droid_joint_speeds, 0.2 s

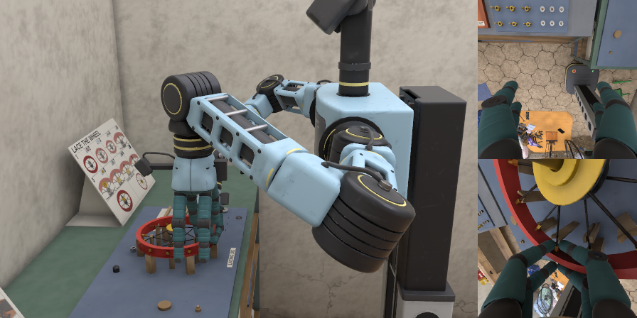R joints 93 63 -122 117 -76 37 -35, 394 -136 87, 2 55 -84, -27 -80 -53, 4, tips 19 -10 131, 19 10 131, -19 7 130, -19 -8 130. L joints 98 88 -71 127 -72 111 -47, 331 340 334, 0 0 -100, 0 -100 0, 112, tips 19 66 131, 19 -66 131, -19 -66 131, -19 66 131. Torso joints 754. Base. Camera 202 1058 683, 8 -95 -30, -100 -8 -2

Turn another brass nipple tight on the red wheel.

[0.00, 0.00, 0.00, 0.00, 0.00, 0.00, 0.00, 0.93, 0.000, -0.005, 0.000, 0.000, 0.000, 0.000, 0.000, 0.000, 0.000, 0.000, 0.000, 0.000, 0.00, 0.00, 0.00, 0.00, 0.00, 0.00, 0.00, 0.00, 0.000, 0.000, 0.000, 0.000, 0.000, 0.000, 0.000, 0.000, 0.000, 0.000, 0.000, 0.000, 0.000, 0.000, 0.000, 0.00]
